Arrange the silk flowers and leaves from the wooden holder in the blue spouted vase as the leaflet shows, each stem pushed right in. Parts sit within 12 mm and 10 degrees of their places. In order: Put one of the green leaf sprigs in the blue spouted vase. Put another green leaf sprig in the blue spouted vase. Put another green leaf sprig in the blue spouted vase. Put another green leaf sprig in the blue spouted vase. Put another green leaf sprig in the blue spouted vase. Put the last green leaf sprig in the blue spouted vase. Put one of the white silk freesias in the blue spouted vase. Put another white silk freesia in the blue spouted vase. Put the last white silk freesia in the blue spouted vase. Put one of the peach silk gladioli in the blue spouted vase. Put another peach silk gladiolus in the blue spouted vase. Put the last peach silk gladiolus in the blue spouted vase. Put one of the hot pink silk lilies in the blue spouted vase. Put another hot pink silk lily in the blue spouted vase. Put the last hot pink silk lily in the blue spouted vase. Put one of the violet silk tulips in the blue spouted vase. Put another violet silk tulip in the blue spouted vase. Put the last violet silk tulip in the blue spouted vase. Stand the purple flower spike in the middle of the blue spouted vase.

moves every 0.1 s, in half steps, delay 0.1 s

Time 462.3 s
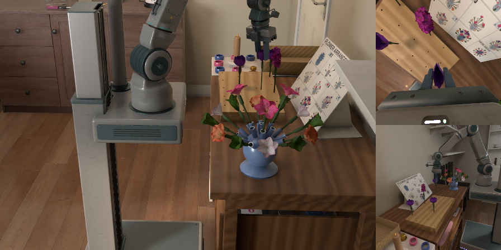C527 R577664714514599503573492432024e506558673

R496446395472462503500
R496446395473462506500
R495446397476462509500
R493448396479464513500
R490452393480464515500
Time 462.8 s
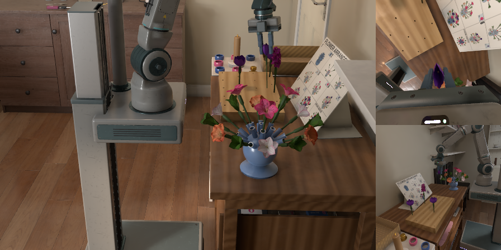C527 R575649687512598485591483463024e497553663

R487460391482464516500
R483470390486468516500
R479480390491476516500
R472494391496486514500
R468506394500494511500
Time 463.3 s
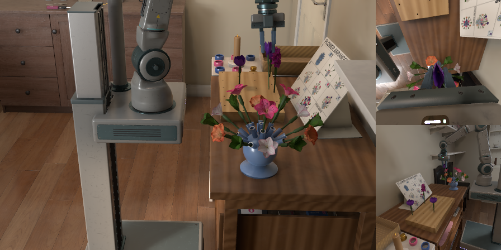C527 R571640658504597475600494493024e489550655

R465522401501498507500
R467534411503500503500
R477540438
R488536464
R496522485
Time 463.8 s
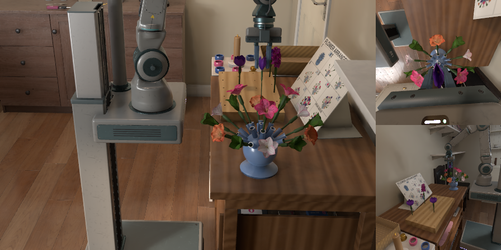C527 R563646635499597476600500496024e485549651

hold
hold
R500500500
hold
R500500500
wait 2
R500510485
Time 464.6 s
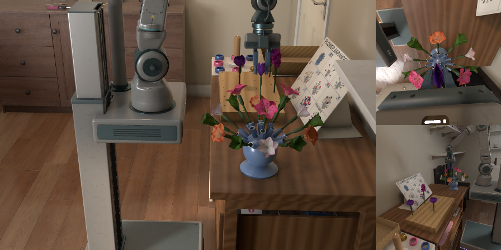C527 R562649633499597476600500496024e486550651

R501520472
R502526475
R501526487
R499526493
R499526488
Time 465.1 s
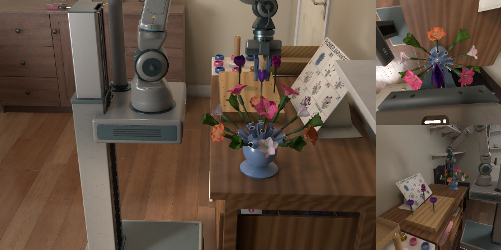C527 R563654628499597476600500496024e489550650

R499528487
R499528487
R499526487
R499522488
R499514493
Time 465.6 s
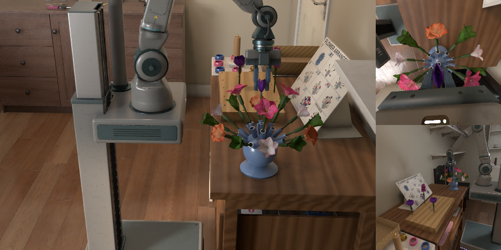C527 R562661625499597476600500496024e494551650

hold
hold
R501506498500500500540
R501506498500500500540
R499506497500500500540
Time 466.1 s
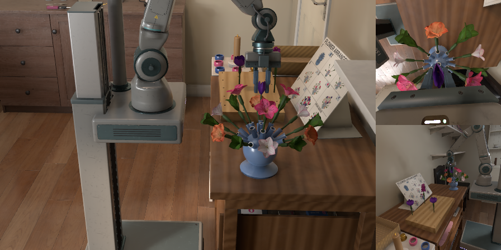C527 R562662625499597476600500496026e495551650

R500500500500500500511
hold
hold
hold
hold
